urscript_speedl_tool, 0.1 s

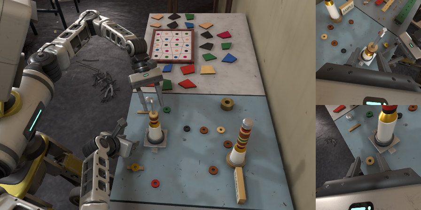R -144 798 560, 33 71 62, 88 0 -47, 46. L -52 690 629, 24 71 -66, -94 0 -35, 49. Base. Camera 848, -4 74 67, 100 5 0

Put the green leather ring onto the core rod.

speedl(in_tool([0.000, 0.000, 0.000, 0.00, 0.00, 0.00]), a=5) # right
rq_move(148) # right
speedl(in_tool([-0.166, -0.130, 0.028, 0.00, 0.00, 0.00]), a=5) # left
rq_move(142) # left
set_base([0.000, 0.000, 0.00])
